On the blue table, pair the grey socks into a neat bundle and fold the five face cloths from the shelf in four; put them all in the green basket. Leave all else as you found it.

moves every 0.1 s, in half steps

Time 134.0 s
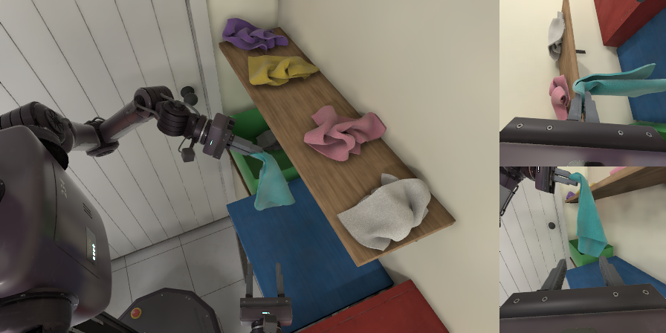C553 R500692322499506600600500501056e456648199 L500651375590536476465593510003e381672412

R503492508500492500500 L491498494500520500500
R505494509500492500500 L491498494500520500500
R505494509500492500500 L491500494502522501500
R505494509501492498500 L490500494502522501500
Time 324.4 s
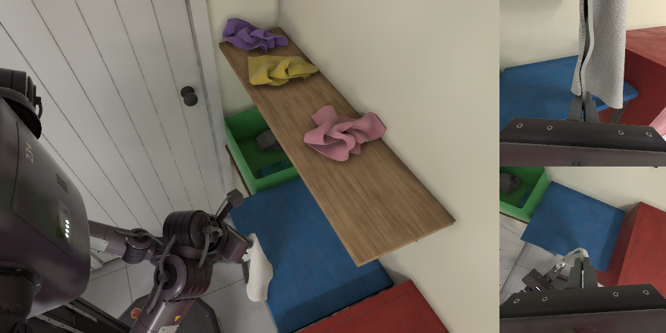C553 R491674328544586527571485431003e429664242 L483726338594534502497513401003e355658343

R499506497506510500500 L471486501527502507500
R501506496506510500500 L481486505525504508500
R501506496508510501500 L487486510525506508500
R501506496508508501500 L491486512525506508500
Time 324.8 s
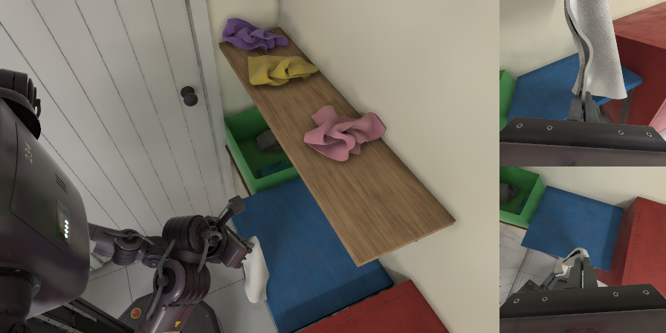C553 R492676327545585528566489425003e432663238 L478723339592538506493532405003e350655343

R500506496506508502500 L492486514524506510500
R500506496506508502500 L491484518526506510500
R501508496506508502500 L490482520526506510500
R501508496506510502500 L489482522524506510500
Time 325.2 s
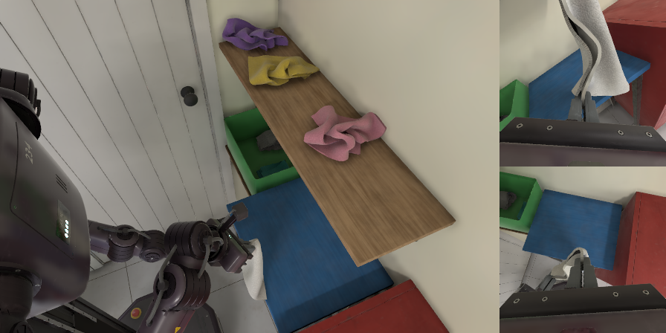C553 R492678326545584529561494421003e431662235 L477720343589544509485548414003e348654345

R501506496506508500500 L491482522524506510500
R502506494506508500500 L490482524524506510500
R502508494506508502500 L490480524524506510500
R501508496507508503500 L490478524524506510500
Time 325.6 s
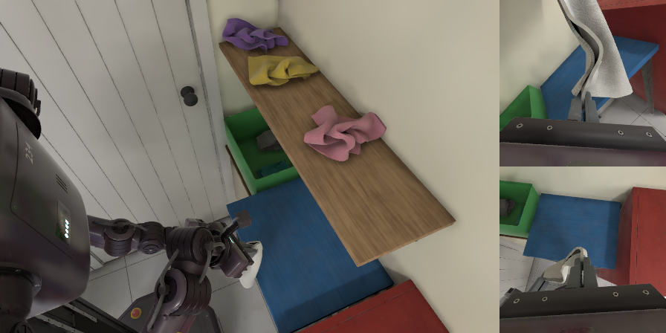C553 R493680325546584530556498417003e433660232 L475716348586549514477562425003e345654348

R500508496507508503500 L491476529526506510500
R500506496506508502500 L491476529526506510500
R500506496506510502500 L490474524524508510500
R501508496506510502500 L492474525522508511500
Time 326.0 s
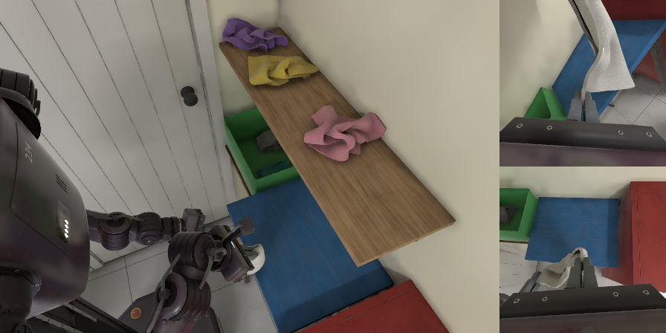C553 R494681324547583531551503414003e433659229 L473711354583552519468573439003e343653350

R499508497507508503500 L494472526520508515500
R499506497507506503500 L497470529518508514500
R499506497509508504500 L499466530518508514500
R497506497509508506500 L503464531517508516500
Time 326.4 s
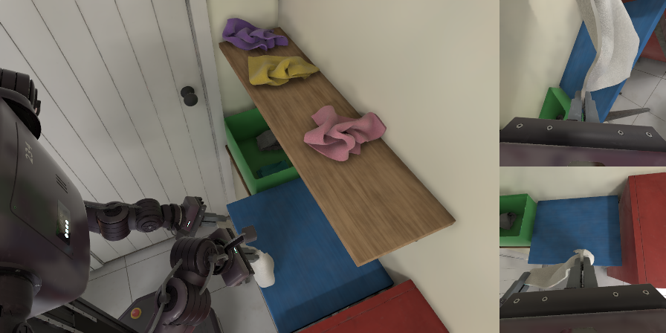C553 R494683324546582533546510412003e431659227 L473704360579558522457576452003e343653353

R497506497507508505500 L506462533517508516500
R496506499507508503500 L509458536518510514500
R499506497507508503500 L512458535518510514500
R499506497507506505500 L513460533516508515500e530516499
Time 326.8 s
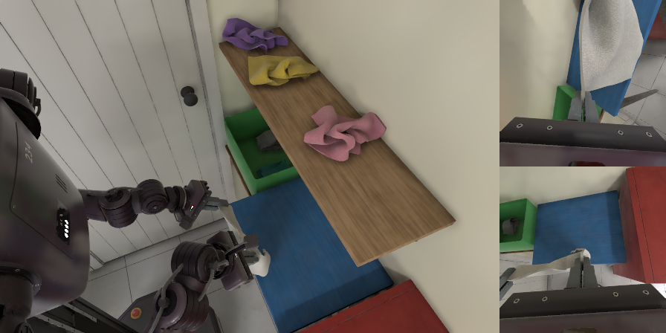C553 R494685323545582535540516410003e428659227 L475696368573564524445576466003e347656356

R496504499507506505500 L510464530514506512500
R494502498506506502500 L506470524512504509500
R498500499504504501500 L503480514509504506500
R498500499502502501500 L501490507503502503500
